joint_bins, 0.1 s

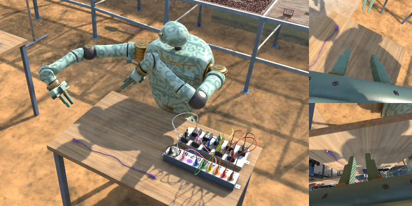R joints 105 59 -103 49 -81 116 35, 548 -436 112, -6 66 -75, -100 -9 -1, 22. L joints 106 8 -64 102 110 -93 49, 450 -128 304, 23 -62 -75, -96 -29 -5, 44. Torso joints 241. Base. Camera 1709 726 1341, -70 -38 -61, -50 87 4

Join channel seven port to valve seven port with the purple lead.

128 128 129 134 126 120 136 101 127 130 126 126 133 125 123 103 128 128 128 128
